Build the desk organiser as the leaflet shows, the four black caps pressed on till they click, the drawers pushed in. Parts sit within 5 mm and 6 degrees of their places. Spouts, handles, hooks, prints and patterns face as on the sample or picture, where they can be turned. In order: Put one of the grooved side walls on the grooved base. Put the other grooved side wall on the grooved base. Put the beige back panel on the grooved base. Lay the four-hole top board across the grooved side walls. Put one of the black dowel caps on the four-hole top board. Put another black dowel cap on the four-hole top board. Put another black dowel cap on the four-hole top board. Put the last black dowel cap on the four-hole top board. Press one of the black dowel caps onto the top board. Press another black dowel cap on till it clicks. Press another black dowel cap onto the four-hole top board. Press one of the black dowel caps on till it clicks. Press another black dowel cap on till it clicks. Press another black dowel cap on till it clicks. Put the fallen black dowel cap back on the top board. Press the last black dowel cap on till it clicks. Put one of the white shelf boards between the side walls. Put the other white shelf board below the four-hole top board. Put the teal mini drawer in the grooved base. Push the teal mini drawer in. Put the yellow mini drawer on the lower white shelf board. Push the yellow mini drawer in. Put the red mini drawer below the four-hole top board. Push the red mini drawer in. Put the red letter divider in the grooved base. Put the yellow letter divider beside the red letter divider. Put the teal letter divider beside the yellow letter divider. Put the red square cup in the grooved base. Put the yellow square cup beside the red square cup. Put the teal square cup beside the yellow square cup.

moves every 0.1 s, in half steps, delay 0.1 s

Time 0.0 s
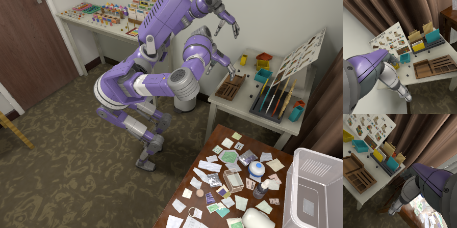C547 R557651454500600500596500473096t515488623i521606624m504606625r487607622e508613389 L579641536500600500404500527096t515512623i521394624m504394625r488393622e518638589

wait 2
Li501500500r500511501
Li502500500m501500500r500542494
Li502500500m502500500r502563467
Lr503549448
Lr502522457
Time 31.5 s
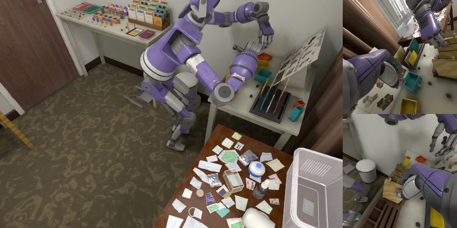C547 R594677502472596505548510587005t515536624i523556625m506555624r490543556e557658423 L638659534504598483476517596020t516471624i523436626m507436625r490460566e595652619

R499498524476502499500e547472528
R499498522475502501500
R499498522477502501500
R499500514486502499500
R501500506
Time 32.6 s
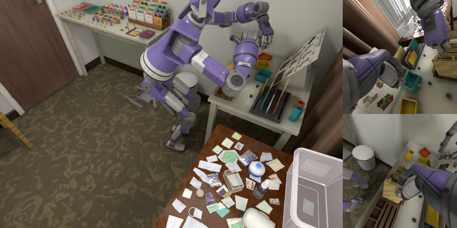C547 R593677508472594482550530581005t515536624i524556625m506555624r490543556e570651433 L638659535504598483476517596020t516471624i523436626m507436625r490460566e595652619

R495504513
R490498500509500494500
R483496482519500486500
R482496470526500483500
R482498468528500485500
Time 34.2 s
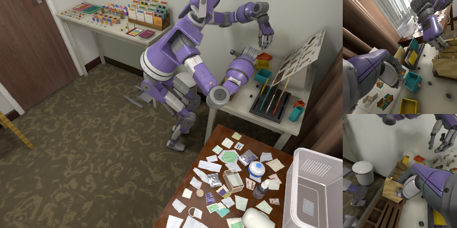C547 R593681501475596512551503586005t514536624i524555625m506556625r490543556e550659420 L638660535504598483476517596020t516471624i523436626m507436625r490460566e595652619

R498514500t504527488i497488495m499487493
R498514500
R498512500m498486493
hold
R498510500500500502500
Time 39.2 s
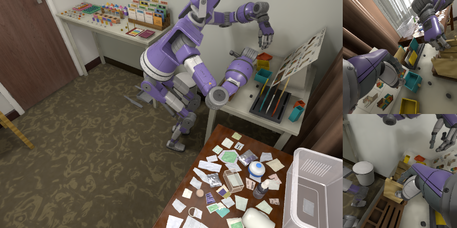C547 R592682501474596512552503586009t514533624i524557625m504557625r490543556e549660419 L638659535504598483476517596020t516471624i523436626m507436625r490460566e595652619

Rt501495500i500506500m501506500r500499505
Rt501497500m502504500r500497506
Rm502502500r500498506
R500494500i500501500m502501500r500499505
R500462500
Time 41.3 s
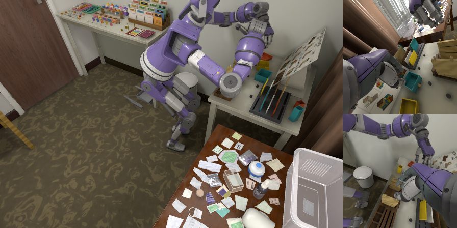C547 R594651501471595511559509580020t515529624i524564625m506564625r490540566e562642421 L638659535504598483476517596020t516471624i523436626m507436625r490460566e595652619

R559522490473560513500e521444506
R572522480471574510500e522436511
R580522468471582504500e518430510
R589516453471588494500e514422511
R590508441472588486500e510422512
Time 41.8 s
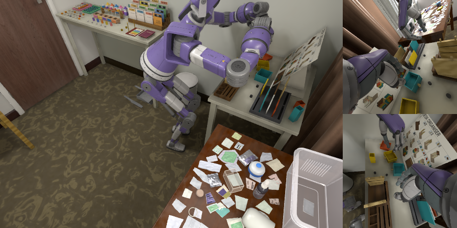C547 R612656495467594507592530526020t515529624i524564625m506564625r490540566e567627423 L638660535504599483476517596020t516471624i523436626m507436625r490460566e595652619

R588498431474586478500e506430511
R579488425477578473500e500436510
R568480428482566470500e499444512
R554476440485550472500e498456510
R537480452490536480500e498470508
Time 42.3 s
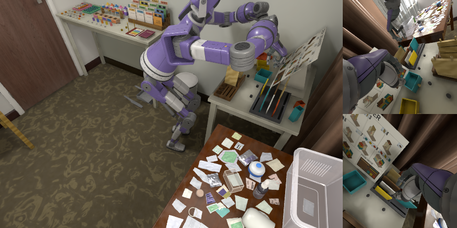C547 R633654477492600503589509456020t515529624i524564625m506564625r490540566e569610426 L638659535504598483476517596020t516471624i523436626m507436625r490460566e595652619

R520488474495520487500e499480506
hold
hold
hold
R525522489t500501500
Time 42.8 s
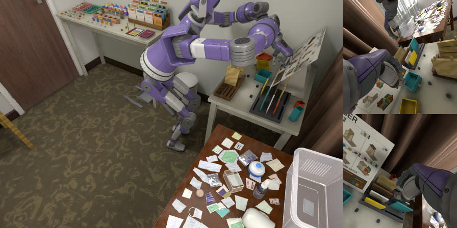C547 R638652472500600500583500445020t515529624i524564625m506564625r490540566e568605427 L638659535504598483476517596020t516471624i523436626m507436625r490460566e595652619

R549542480t500503500m500499500
R565554483t501511497i499496499m500495498r500500499
R565554491t500501500i500501500m501500500r500500501
R562558488t501509498i499496500m500496499r500500499
R551556482t499495501i500501501m500501501r500500501e519530518
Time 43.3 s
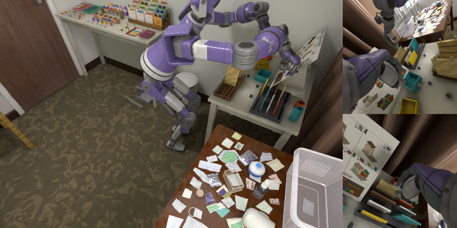C547 R649662469499600500584500445011t516536623i523562624m506561624r490540565e573612431 L638660535504599483476517596020t516471624i523436626m507436625r490460566e595652619

R532538486t500502500i500499500m500498500r500501500e510518510
Rt499494501i501501500m500502501r500500501e502504502
hold
R500498500t500496501
R500502498500498500500
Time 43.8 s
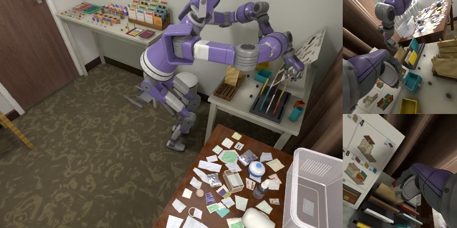C547 R656670467500600500584500445015t515532624i524562625m506562625r490540566e576615434 L638659535504598483476517596020t516471624i523436626m507436625r490460566e595652619

hold
hold
R500510502
R500524502
R500534502
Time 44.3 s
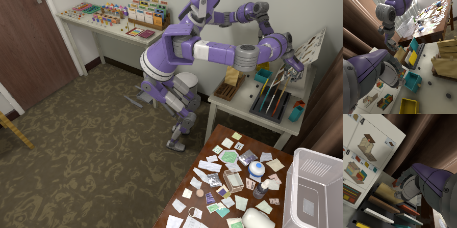C547 R657671467500600500584500446017t515531624i524562625m506562625r490540566e576616433 L638659535504598483476517596020t516471624i523436626m507436625r490460566e595652619

R498540500
R498540500
R500540500t500503500i500498500m500498500
R502528500t500506500i500496500m500495500
R500516500
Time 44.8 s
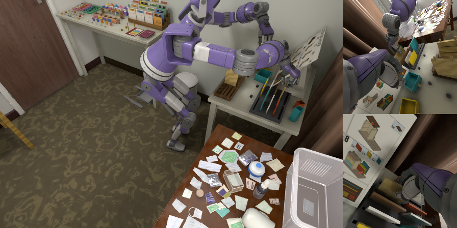C547 R656681467500600500584500446014t515532624i524561625m506561625r490540566e576621434 L638660535504598483476517596020t516471624i523436626m507436625r490460566e595652619

Rt500505500i500496500m500495500
R500502500t500505500i500496500m500495500
Rt500505500i500496500m500495500
R500500500t500500499i500495500m500501500
R500494500t500506498i499499500m500498499
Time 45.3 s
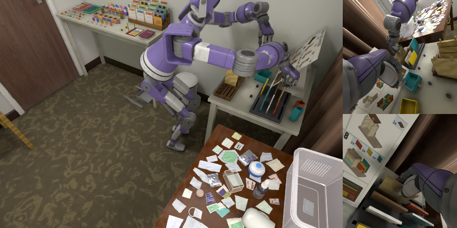C547 R656683467500600500584500446003t515537625i524556625m506555626r490540566e576623434 L638659535504598483476517596020t516471624i523436626m507436625r490460566e595652619

R500482500t501514495i498496498m499494497r500500497e502484502
R500454500t502521492i498493496m499490495e498470500
R500436500t502521492i498491496r500500497e495466497
R498450500m500490495r500500497
R500482500t502519492r500500497
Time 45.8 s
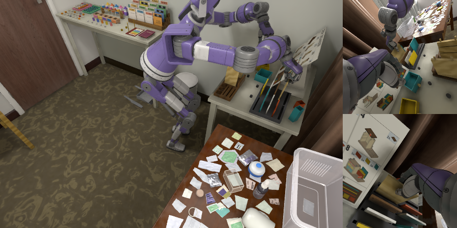C547 R656674467500600500584500446001t515540624i524556625m506555625r490540563e576618433 L638660535504598483476517596020t516471624i523436626m507436625r490460566e595652619

Rr500500497
Rr500500497
R500500500
Rr500501498
R498492498
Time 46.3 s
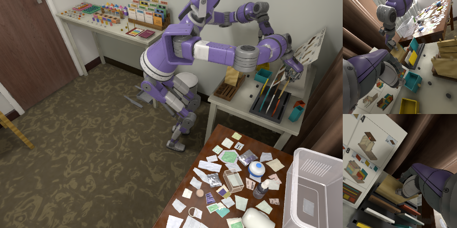C547 R656672467500600500584500446001t515540624i523556625m507555625r490540558e576617433 L638660535504598483476517596020t516471624i523436626m507436625r490460566e595652619

R494460491
R487424485r500501499
R469416500507498497500e472458476
R448430524511494496500 Le500496502
R435454548511494496500r500501499
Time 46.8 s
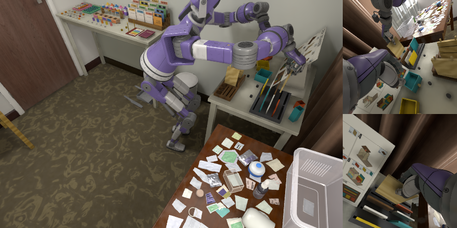C547 R652658466501600503585500447001t515540624i523556625m507555625r490542557e572611430 L638660535504598483476517596020t516471624i523436626m507436625r490460566e595652619

R430472563509494496500
R426496572507498497500
R427500575503500496500
R427508575498502498500
R427514575494504499500e526488534
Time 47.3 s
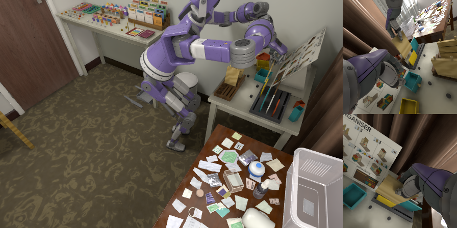C547 R633653484506600508586499449001t515540624i523556625m507555625r490543556e569607427 L638660535504598483476517596020t516471624i523436626m507436625r490460566e595652619

R426524568492504500500e531488545
R425536564491504502500e535496548
R425548554494504501500e534508544
R429556544e528506541
R444548535e521496537
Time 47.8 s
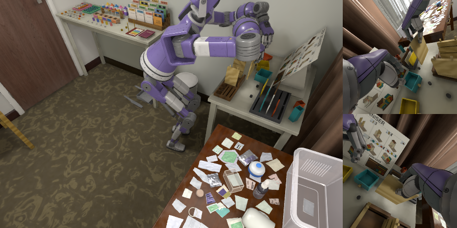C547 R614662500507600502584495446001t515540624i523556625m507555625r490543556e576606437 L638659535504598483476517596020t516471624i523436626m507436625r490460566e595652619

R458534526e516494532
R474520515e510500520
R489512506e505504507
R495504503
Rt502518493m498489495
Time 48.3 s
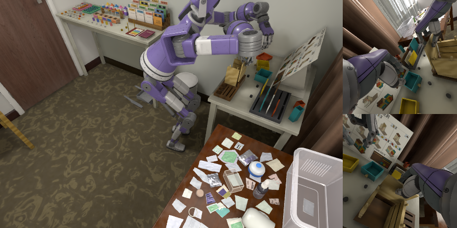C547 R606669505507600502584495446001t515540624i523556625m507555625r490543556e580606444 L638660535504598483476517596020t516471624i523436626m507436625r490460566e595652619

hold
hold
R499504504500500502500e502496509
R496508507e503488515
R497518505498502500500e505484517
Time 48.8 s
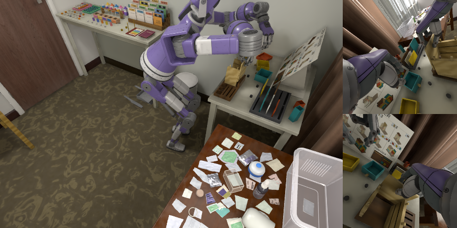C547 R605670505505600502584496446001t515540624i523556625m505555625r490543556e580605445 L638659535504598483476517596020t516471624i523436626m507436625r490460566e595652619

R500530502e507498516
R500536500498500498500e509514514
R500534500497500495500e510516510
R500528500
R500520500
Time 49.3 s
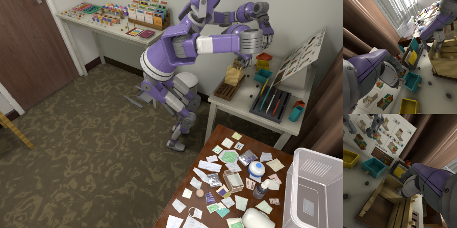C547 R605677506508600500584494446001t515540624i523556625m505555625r490543556e582606449 L638660535504599483476517596020t516471624i523436626m507436625r490460566e595652619

R497510495
R495506493
R498506498497500504500
R505508503496500507500
R507514508496500509500
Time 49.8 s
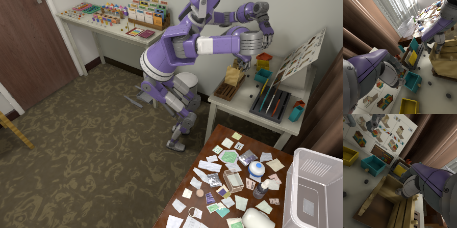C547 R605680505507600498584493446001t515540624i523556625m505555625r490543556e583608449 L637659535504598483476517596020t516471624i523436626m507436625r490460566e595652619

R507522508496500507500
R503522505
hold
Rt503520492m500491495
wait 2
R500504502
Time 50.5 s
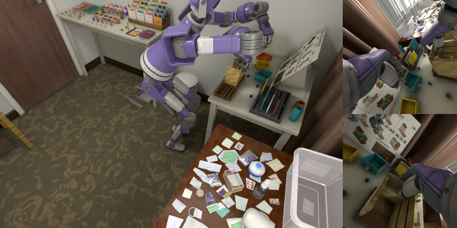C547 R606682506503600496584495446000t515540624i523556625m506555625r490543556e584609451 L637659535504598483476517596020t516471624i523436626m507436625r490460566e595652619

R500498502
R502492500
R500486500
R500488500
hold
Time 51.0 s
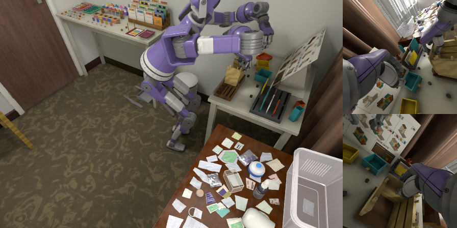C547 R606680506503600496584496446001t515540624i523556625m506555625r490543556e584608451 L638659535504598483476517596020t516471624i523436626m507436625r490460566e595652619

hold
hold
R498498498503498496500
R498498498508496491500
R498500498511494488500e492496482
R498502500508496489500
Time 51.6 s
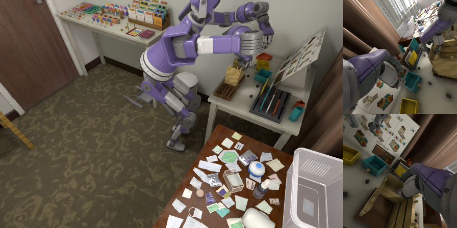C547 R606679506506600499584495447001t515540624i523556625m506555625r490543556e583608449 L638659535504598483476517596020t516471624i523436626m507436625r490460566e595652619

R498506500506498493500
R498514500
R497510495
R497504493498500502500
R500504498497500504500
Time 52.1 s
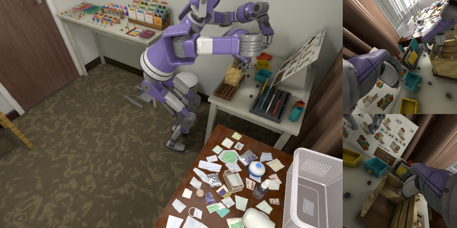C547 R605681506511599504585493448001t515540624i523556625m506555625r490543556e582609447 L638660535504598483476517596020t516471624i523436626m507436625r490460566e595652619

R505508505496500507500
R507514508494500507500
R505518507494500507500
R504514503
hold
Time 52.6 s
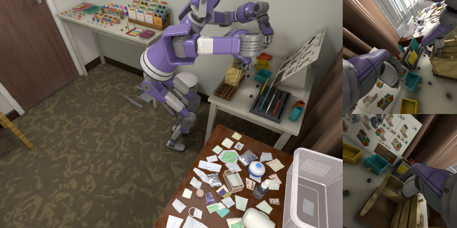C547 R606684506506600500586495449001t515540624i523556625m506555625r490543556e584610449 L638660535504598483476517596020t516471624i523436626m507436625r490460566e595652619

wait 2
R500502500t501515495i499493498m500493497
R500500500t500505498i500498499m500498499
Rt500499500i500501500m500501500
Rt500499500
Rt500499500i500502500m500502500
Rt500498500i500502500m500502500
Rt500496500i500504500m500504500
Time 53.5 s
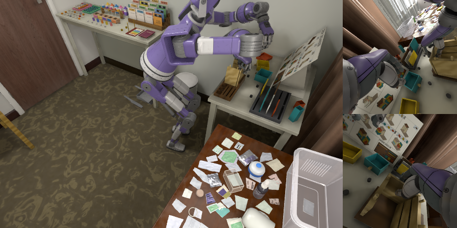C547 R606684506505600500586495449006t515537624i524558625m506557625r490543556e584610449 L638660535504598483476517596020t516471624i523436626m507436625r490460566e595652619

Ri500502500
Rt500497500r500499502
hold
hold
Rr500500501
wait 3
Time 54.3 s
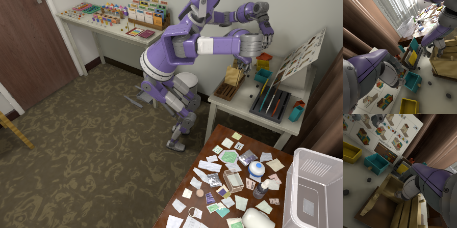C547 R606684506505600499586495449013t515533624i524560625m506561625r490542558e584610449 L638660535504598483476517596020t516471624i523436626m507436625r490460566e595652619

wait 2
R500498500
R500480500
R500458500r500500501
R500448500r500499504e489464496
R504444499i500501500r500499505e486458489
R518440500504494499500m500501500r500499505
